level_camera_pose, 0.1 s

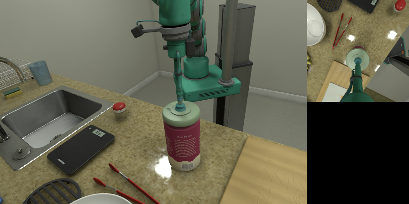R 36 330 470, -1 100 -3, -1 3 100, 0. Camera 533, -7 53 85, 99 13 0
R509582367499600497499503600000

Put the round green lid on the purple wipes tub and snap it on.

R509584367499600497499503600000
